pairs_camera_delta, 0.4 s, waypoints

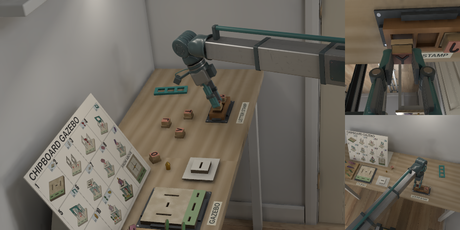R 150 -49 1978, 46 81 35, 25 -50 83, 25. Base. Camera 1805, -11 -87 -49

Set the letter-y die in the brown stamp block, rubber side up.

position x=+0 y=+3 z=+2 rotation rx=+0.1 ry=+0.4 rz=+0.3 grip=-9
